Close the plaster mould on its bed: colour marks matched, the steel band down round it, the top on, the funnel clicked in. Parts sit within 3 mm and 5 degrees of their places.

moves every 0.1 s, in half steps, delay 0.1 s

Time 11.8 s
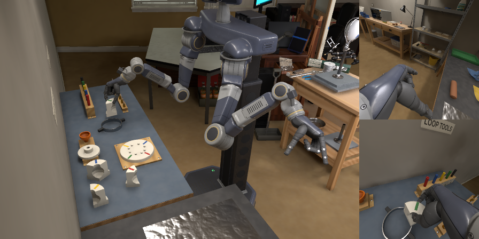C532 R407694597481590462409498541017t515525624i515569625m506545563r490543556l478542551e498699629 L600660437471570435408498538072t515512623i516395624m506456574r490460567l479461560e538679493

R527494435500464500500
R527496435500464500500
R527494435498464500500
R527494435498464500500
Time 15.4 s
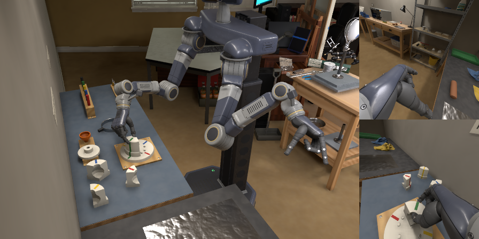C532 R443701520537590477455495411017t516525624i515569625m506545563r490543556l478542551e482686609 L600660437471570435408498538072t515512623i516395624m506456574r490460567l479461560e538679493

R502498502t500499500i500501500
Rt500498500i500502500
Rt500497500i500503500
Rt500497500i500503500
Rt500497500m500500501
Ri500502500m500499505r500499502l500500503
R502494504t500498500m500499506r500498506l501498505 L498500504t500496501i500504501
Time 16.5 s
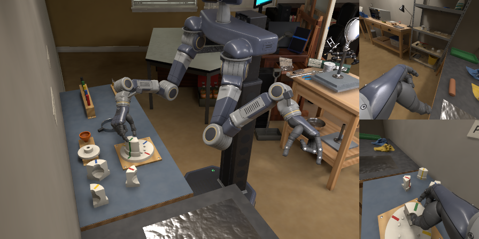C532 R443696521537590476454495411024t515520624i515574625m506544571r490541562l478540556e481685609 L596661439471571436408498540057t515502624i516405625m506456574r490460567l479461560e535681495

R478466595498528498500t500499500i500499500 L405514530504514498500t500486500i500513500
R477472601498528498500t500503499i501495499m500500499r500500499l500500499 L402514532504514496500t500492500i500507500
R477476601500530498500t500501500i500498500m500501500r500501500l501500500 L403516530504512496500t501475497i501524497m500500498r500500498l500500498
R477478601500530498500t500503500i500497500r500500499l500500499 L403518528504512498500t500497500i500503500m501500500r500499500l500500499
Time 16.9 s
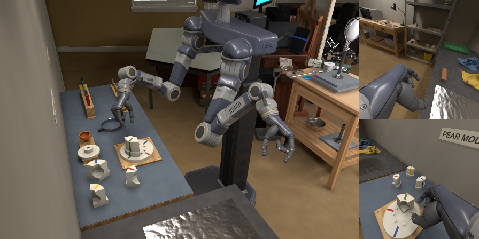C532 R438689539532589467437494423018t515523624i515570625m506543574r490540566l479539559e485691618 L575664444467573441412499548035t515488624i516419625m506456574r490460567l479461560e528688510

R477478601498530498500t500508499i500493499m500500498r500500498l500500498 L403516528504514498500t500494500i500506500m501500500r500499500
R477480601498530500500t500499500i500499500m500500501r500500501l500500501 L403516528504514496500t499508501i499490501m500500501l500500501
R477480601500530500500t500505499i500495499m500500499r499500500l501500500 L401516527504514496500
R479480599500530498500t499496501i499504501m500500502r500500502l500500501 L401516529504514496500
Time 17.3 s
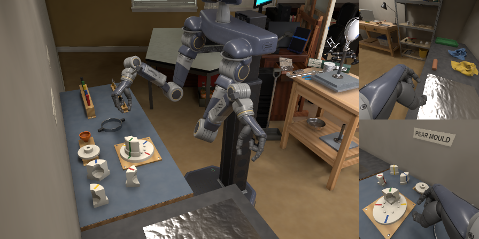C532 R432685561524588460420494440010t515529623i516564624m506543573r490540564l479539558e489695625 L553668450464576446417500556023t515480624i516427625m507456574r490460566l479461559e528695529

R479482597498528498500m500500501 L403518530504514498500
R480484591498526500500t500497501 L403518528504514498500
R483488573500522500500 L401518527504514496500
R487490555500516500500 L401518527504514496500
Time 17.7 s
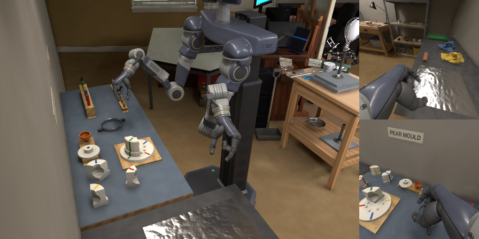C532 R426680584514588454408494461015t515526624i515568625m506543574r490540566l478539559e491697630 L528673457460579453424500565030t515484624i515422625m506456574r490459566l479461560e534699542

R492494536500510500500 L403518526504514496500
R497496520500506500500 L403518526504514496500
L403518528504512496500
R502498502 L403518528504512496500
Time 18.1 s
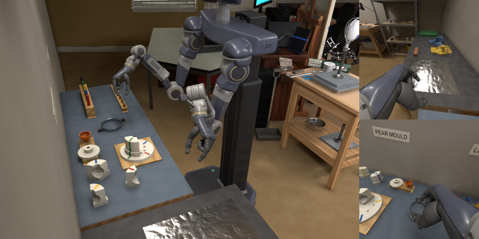C532 R424679591511587453405494468015t515526624i515568625m506543574r490540566l478539559e491697631 L506677463459581459431501572030t515484624i515422625m506456574r490459566l479461560e532698545

L403516528502514496500
L403516528502514496500
L403518528502514496500
L403518528502514496500
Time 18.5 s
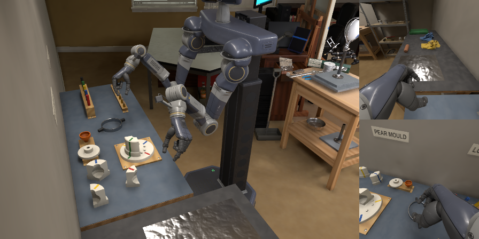C532 R424679591511587453406494468015t515526624i515568625m506543574r490540566l478539559e491697631 L486681468458584464437502578030t515484624i515422625m506456574r490459566l479461560e528697546

L403518528502514496500
L403518526504512496500
L403518526502512496500
L403518528502514496500
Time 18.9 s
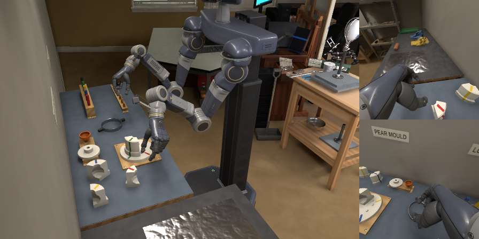C532 R424679591511588453406494468015t515526624i515568625m506543574r490540566l478539559e491697631 L464686474458586470445502583030t515484624i515422625m506456574r490459566l479461560e520693547

L403520528502514496500
L403520526502514496500
L405520526502514496500
L405520526502512494500
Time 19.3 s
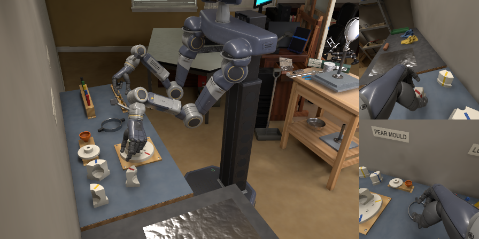C532 R424679591511587453406494468015t515526624i515568625m506543574r490540566l478539559e491697631 L442690480459588476454503589030t515484624i515422625m506456574r490459566l479461560e511687548

L407522526500512496500
L411522524500512496500
L429520521500512496500
L449516516500508498500
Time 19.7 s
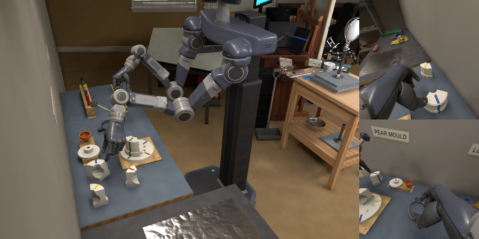C532 R424679591511587453406494468015t515526624i515568625m506543574r490540566l478539559e491697631 L421696485461590480462504592030t515484624i515422625m506456574r490459566l479461560e501678547

L470514509502504500500
L484508503502504500500
L496504500
hold
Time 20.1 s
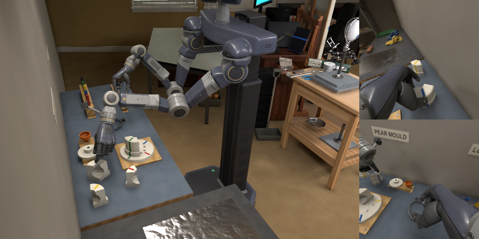C532 R424679591511587453406494468015t515526624i515568625m506543574r490540566l478539559e491697631 L412699488461591482466504594030t515484624i515422625m506456574r490459566l479461560e496673545

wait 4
L504498500
hold
hold
hold
L504510500
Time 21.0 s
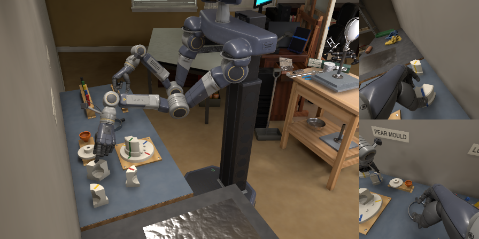C532 R424679591511587453406494468015t515526624i515568625m506543574r490540566l478539559e491697631 L412699488461591483467504594030t515484624i515422625m506456574r490459566l479461560e497673545

L504522500
L502528500
R502498498 L502524500t500496500i500504500
L502518500t500495500i500503500
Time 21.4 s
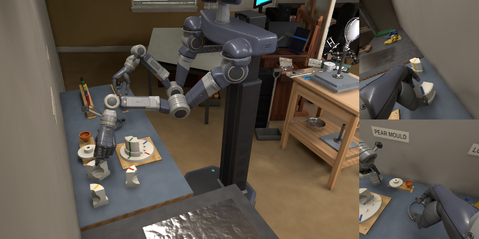C532 R424679591511587453406494468015t515526624i515568625m506543574r490540566l478539559e491697631 L412704488461591483467504594030t515484624i515422625m506456574r490459566l479461560e498675545

L502512500t501490499i501508499m500500498r500500498l500500498
Lt500499500i500501500m500500501r500501500l501500500
Lt500494499i500507499m500500499r500500499l500500499
Lt500492499i500508499m500500497r500500497l500500498
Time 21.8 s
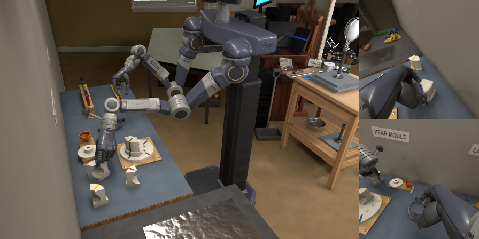C532 R424679590511587453406494468015t515526624i515568625m506543574r490540566l478539559e491697631 L412706488461590483467504594020t515477624i516428625m506456573r490460565l479461558e498675545

Lt501487497i501513497l500500497
Lt501487497i501512497m500500497r500500497
Lm500500497r500500497l501499498
Lt501486497i502513497m500500497l501499498
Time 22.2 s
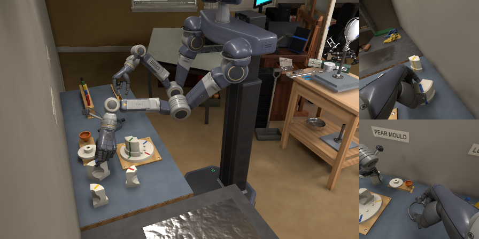C532 R424679590511587453406494468015t515526624i515568625m506543574r490540566l478539559e491697631 L412706488461591483467504594016t515475624i515431624m506456570r490460562l479461556e498675545

Lm500500497r500500497l501499498
Li502514497m500500497r500500497l500500498
hold
Lm500500497r499499498l500500498
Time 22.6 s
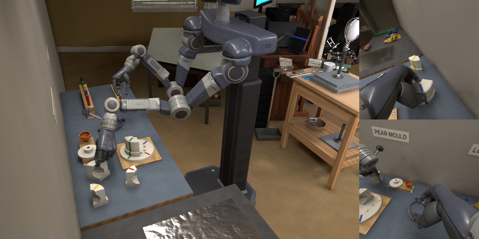C532 R424679590511587453406494468015t515526624i515568625m506543574r490540566l478539559e491697631 L412706488461591483467504594016t515474624i515431625m506456566r491460559l479460554e498675545

hold
L504488500500502500500
L506474502500504500500m500499499r500499499l500499499
L515450515500512502500
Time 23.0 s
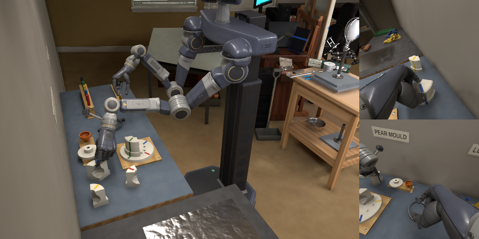C532 R424679590511587453406494468015t515526624i515568625m506543574r490540566l478539559e491697631 L412706488461591483467504594016t515474624i515431625m506456564r490459557l479460552e498675545

L529430531500520502500e519520527
L544420546498524500500r500499499l500499500
L552420554498526500500
L555426561500526500500
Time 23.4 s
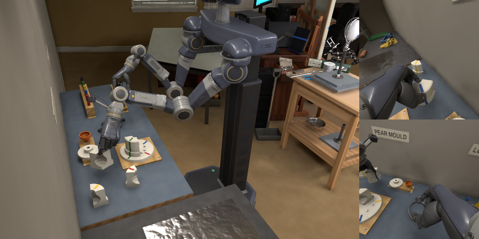C532 R424679590511587453406494468015t515526624i515568625m506543574r490540566l478539559e491697631 L418692494459590488480504598016t515474624i515431625m506455563r490458556l478459551e502679550

L557432563500528500500
L559436567500528500500
L563442569500528498500
L565448571500528498500
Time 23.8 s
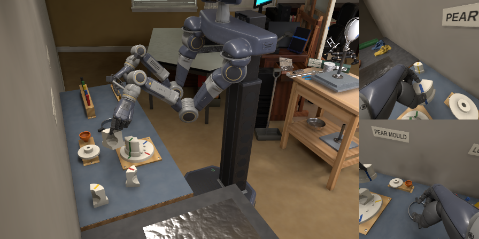C532 R424679590511587453406494468015t515526624i515568625m506543574r490540566l478539559e491697631 L431676510457590497503505600016t515474624i515431625m506455563r490458556l478458551e510685556

L567458575500528500500
L570472577500528500500
L571492575502528498500
L563528565502528498500
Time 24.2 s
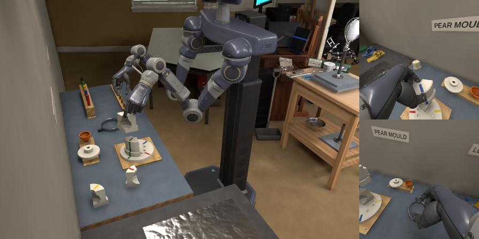C532 R424679590511587453406494468015t515526624i515568625m506543574r490540566l478539559e491697631 L444669525457590505522505597016t515474624i515431625m506455563r490458556l478458551e515689559

L552562550500528500500
L531586527500528500500
L514596507502526500500
L502584494502520500500
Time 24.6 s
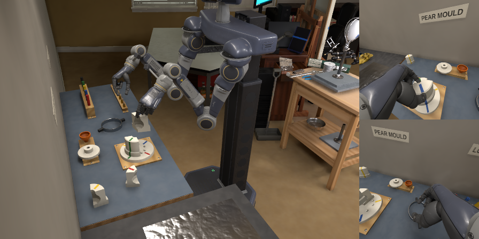C532 R424679590511587453406494468015t515526624i515568625m506543574r490540566l478539559e491697631 L455680537460590514542505591016t515474624i515431625m506455563r490458556l478458551e534698555

L498564490500516500500
L498540492500510500500
L500520496500506500500
L500508500
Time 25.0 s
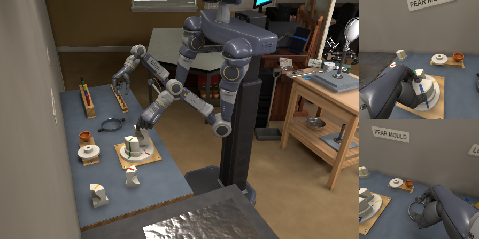C532 R424679590511587453406494468015t515526624i515568625m506543574r490540566l478539559e491697631 L455695535462590519553504585016t515474624i515431625m506455563r490458556l478458551e548702549

hold
L502498500
hold
hold
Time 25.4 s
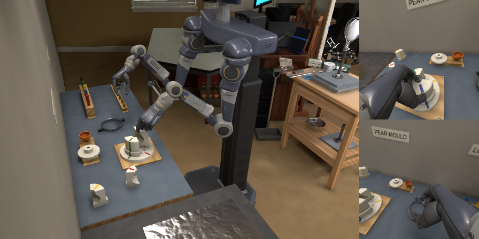C532 R424679590511587453406494468015t515526624i515568625m506543574r490540566l478539559e491697631 L454697535462590520554504584016t515474624i515431625m506455563r490458556l478458551e549702548

L498502494
L495506488
L496508490
L500510494
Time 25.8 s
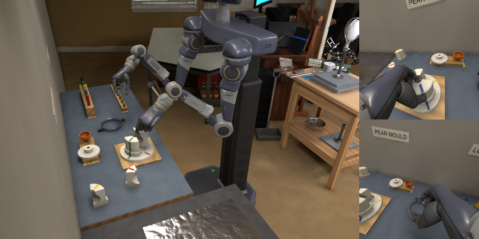C532 R424679590511587453406494468015t515526624i515568625m506543574r490540566l478539559e491697631 L453698533462590520554504584016t515474624i515431625m506455563r490458556l478458551e549702548

L502512498
L502510500
L502504500
L502502500
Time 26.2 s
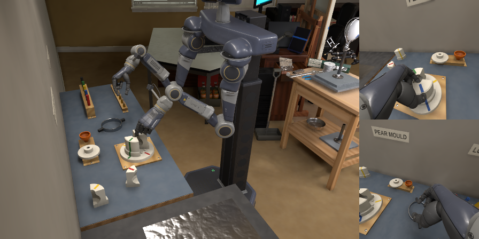C532 R424679590511587453406494468015t515526624i515568625m506543574r490540566l478539559e491697631 L453700533462590520554504584016t515474624i515431625m506455563r490458556l478458551e551702548

R502500500
hold
Lt500489498i502510498
Lt500496499i501503499
Lt500501500i500499500
L500500500t500502500i500498500
L500498500t500503500i500497500
Lt500503500i500497500
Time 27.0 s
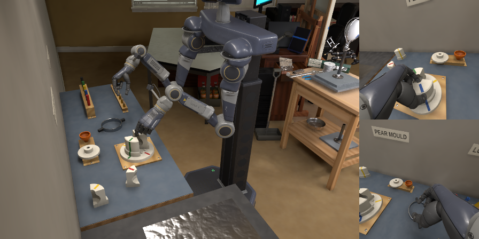C532 R424679590511587453406494468015t515526624i515568625m506543574r490540566l478539559e491697631 L453700533462590520554504584020t515477624i515429625m506455563r490458556l478458551e551702548

Li499499500
Lt500503500m500501502r500501502l500501501
Li500499500m500501506r500501504l501502503
L502496500m500502507l501503504
L502478498502502500500m500501507r500501506l501501505
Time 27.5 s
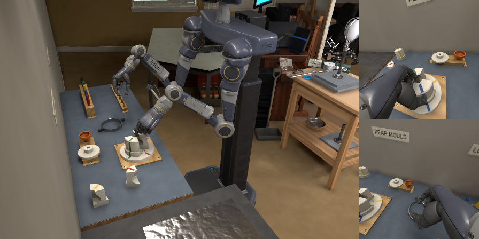C532 R424679590511587453406494468015t515526624i515568625m506543574r490540566l478539559e491697631 L453700533462590520554504584023t515480624i515427625m506456565r490459558l478459552e551702548

L498458490t500504500i500496500m500500505r500501505l500501504
L488454459500502502500m500499504r500501505
L475458427502502504500r500500502l500500502
L468472406502504502500r500500502
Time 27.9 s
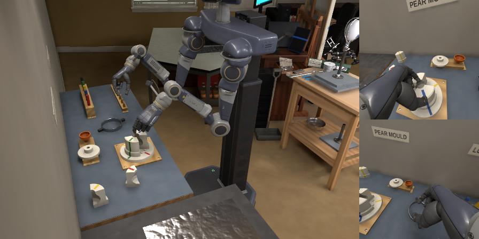C532 R424679590511587453406494468015t515526624i515568625m506543574r490540566l478539559e491697631 L451692527462590521555504583029t515484624i515423625m506457573r490460565l478461558e540700550

L465486400502504502500l500500502
L465494398502502504500
L465498398500502504500
L467502398500504504500e439472475
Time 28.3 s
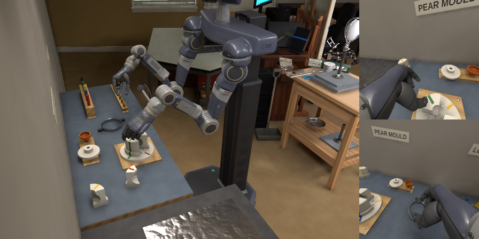C532 R424679590511587453406494468015t515526624i515568625m506543574r490540566l478539559e491697631 L444689508461589524557503582030t515484624i515423625m506456574r490460566l478461560e529697548

L467504400502504504500
L465506400
L465510400500502502500
L465514400502502504500
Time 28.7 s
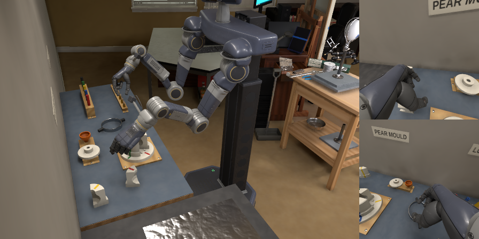C532 R424679590511587453406494468015t515526624i515568625m506543574r490540566l478539559e491697631 L435690482460588526560503580030t515484624i515423625m506456574r490460566l478461560e513688537

L465516400502502504500
L466518402500502504500
L468520408500502502500
L473520427500502502500
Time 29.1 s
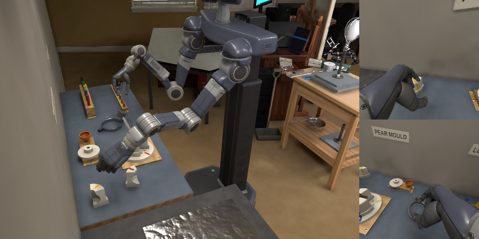C532 R424679590511587453406494468015t515526624i515568625m506543574r490540566l478539559e491697631 L428693463459586529562504579030t515484624i515423625m506456574r490460566l478461560e507681527

L480520447
L489518469500500502500
L495512486
hold
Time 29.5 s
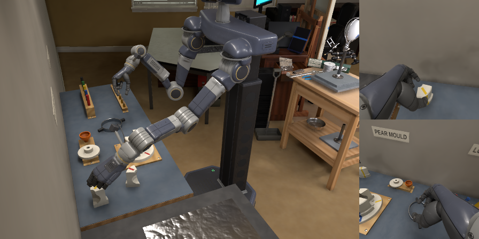C532 R424679590511588453406494468015t515526624i515568625m506543574r490540566l478539559e491697631 L423698450458586530563504578030t515484624i515423625m506456574r490460566l478461560e504674517

hold
L502500502
hold
L502502502
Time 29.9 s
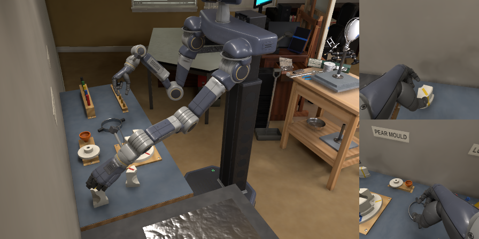C532 R424679590511588453406494468015t515526624i515568625m506543574r490540566l478539559e491697631 L423698449458586530563504578030t515484624i515423625m506456574r490460566l478461560e504674517

L502512502
L502524502
L502528502
L502526502t500496500i500503500
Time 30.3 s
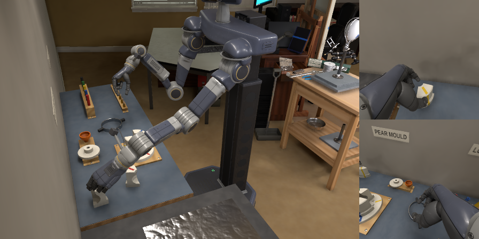C532 R424679590511588453406494468015t515526624i515568625m506543574r490540566l478539559e491697631 L423701449458586530563504578030t515484624i515423625m506456574r490460566l478461560e505675517

L502518502r500500499l501500499
L502512502t501492499i501507499m500500498r500500498l501499498
Lt500499500i500500501m500500501r499500500l501500500
Lt500495500i500505500m500500499r500500499l500500499
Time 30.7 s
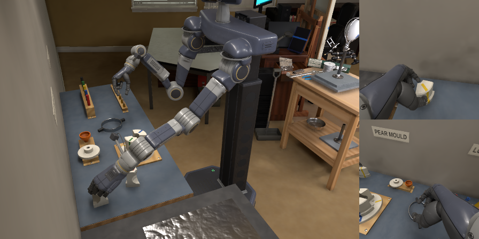C532 R424679590511588453406494468015t515526624i515568625m506543574r490540566l478539559e491697631 L423706450458586530563504578024t515480624i515426625m506456574r490460565l479461559e506676517

Lt500499501i500500501m500500501r500500501l500500501
Lt500497500i500504500
Lt500496500i500504500l500500501
hold
Lt500501500i499500500
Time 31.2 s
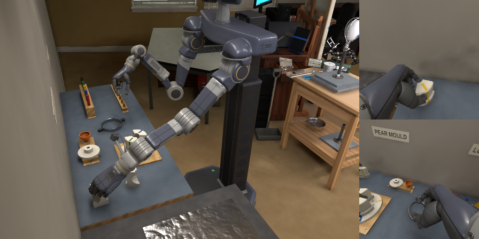C532 R424679590511588453406494468015t515526624i515568625m506543574r490540566l478539559e491697631 L423706450458586530563504578018t515476624i515430625m506457574r490460566l479461559e506676517

Lt500495499i500505499r500500499l500500499
Lt501489497i502511497m500500497r500500497l501500497
Lt501484496i502516496
Lm500500497r500500497l501499497
Lm500500497r500500497l501500498
Lm500500497l500500498
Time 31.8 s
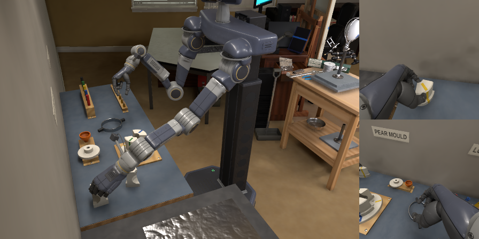C532 R424679590511588453406494468015t515526624i515568625m506543574r490540566l478539559e491697631 L423706450458586530563504578016t515475624i515432625m507456571r490460563l479461557e506676517

Lm500500497r500500497l500500498
Lm500500497l500500498
Lm500500497r500499497l500499498
hold
Lm500500497r500499498l500499498
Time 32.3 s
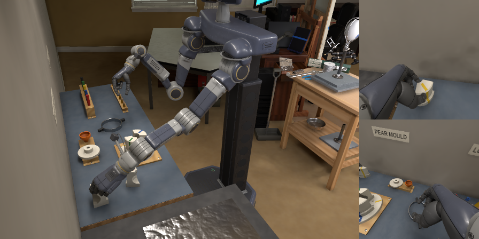C532 R424679590511588453406494468015t515526624i515568625m506543574r490540566l478539559e491697631 L423706450458586530563504578016t515475624i515432625m507456565r490459558l479459552e506676517

hold
hold
L502488504m500499499r499499499l500499499
L504480504500496500500
L512468507500486500500
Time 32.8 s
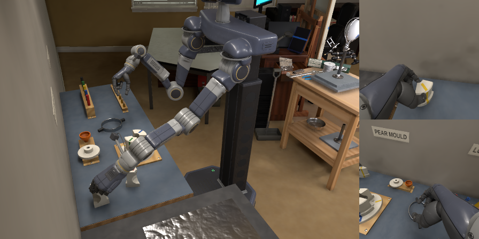C532 R424679590511588453406494468015t515526624i515568625m506543574r490540566l478539559e491697631 L423705450458586529562504578016t515475624i515432625m507456563r490459557l478459551e506676517

L524458511500478500500m500499500r500498499
L535450516500472500500
L543450520500468500500
L545450522500466500500
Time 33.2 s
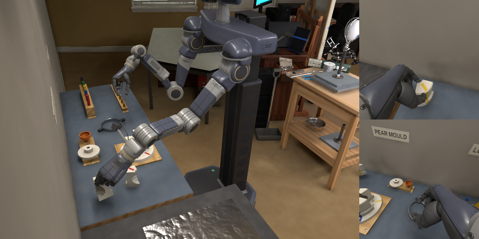C532 R424679590511588453406494468015t515526624i515568625m506543574r490540566l478539559e491697631 L429696452453586521547504588017t515475624i515432625m507455563r490457556l478458551e506680523

L547452522502466500500
L549454520502466500500
L549456520500466500500e500508536
L547456520500468500500
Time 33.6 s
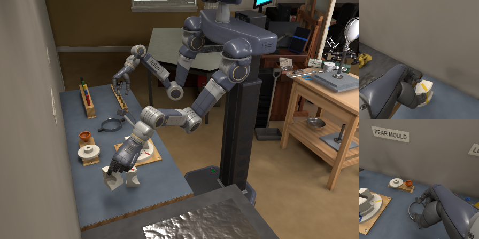C532 R424679590511588453406494468015t515526624i515568625m506543574r490540566l478539559e491697631 L439686456449586508523504597017t515475624i515432625m507455563r490457556l478458551e509684532

L545460520500470500500
L537468516500476498500
L527478513500482498500
L518484509500488500500
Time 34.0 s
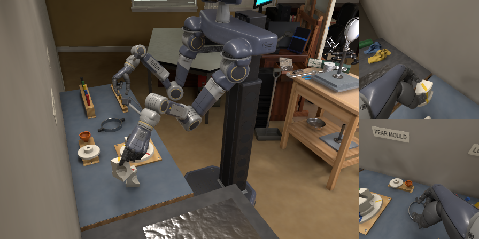C532 R424679590511587453406494468015t515526624i515568625m506543574r490540566l478539559e491697631 L448678459449586497501504600017t515475624i515432625m507455563r490457556l478458551e509685539

L512490505500494500500
hold
hold
hold
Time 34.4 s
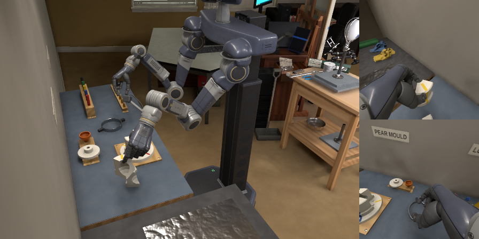C532 R424679590511587453406494468015t515526624i515568625m506543574r490540566l478539559e491697631 L449677460449586495498504600017t515475624i515432625m507455563r490457556l478458551e509685539

hold
hold
B501494500
B503484500
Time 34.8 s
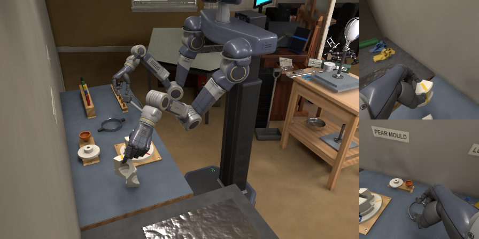C532 R424679590511588453406494468015t515526624i515568625m506543574r490540566l478539559e491697631 L449678460449586495498504600017t515475624i515432625m507455563r490457556l478458551e509685539

B505472500
B507461500
B509452500
L500496506500498500500 B511445501
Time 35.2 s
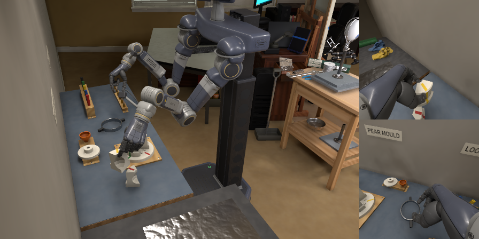C532 R417679602511588453406494468015t515526624i515568625m506543574r490540566l478539559e485697640 L442678471449586496498504600017t515475624i515432625m507455563r490457556l478458551e503685549

B512440501
B512438501
B511437500
B511439500
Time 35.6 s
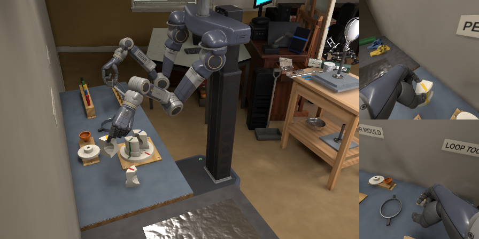C532 R402679624511588453406494467015t515526624i515568625m506543574r490540566l478539559e470697662 L427678494449586495497504600017t515475624i515432625m507455563r490457556l478458551e488685570

L504496502 B511442500
B510448501
B508456501
B506466500
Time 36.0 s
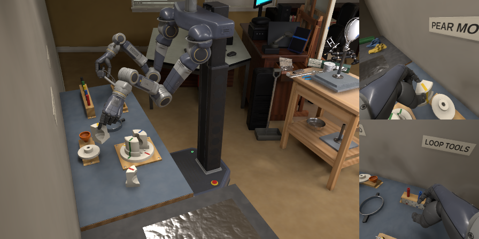C532 R388679646511587453406494467015t515526624i515568625m506543574r490540566l478539559e456697684 L413677516449586495497504600017t515475624i515432625m507455563r490457556l478458551e474685593

B505476500
B503487500
hold
hold
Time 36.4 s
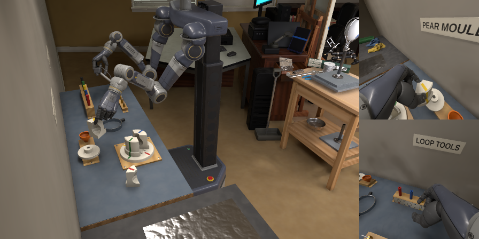C532 R383679654511587453406494467015t515526624i515568625m506543574r490540566l478539559e450697694 L408677523449586495497504600017t515475624i515432625m507455563r490457556l478458551e468685602

hold
hold
hold
L500488504500498500500
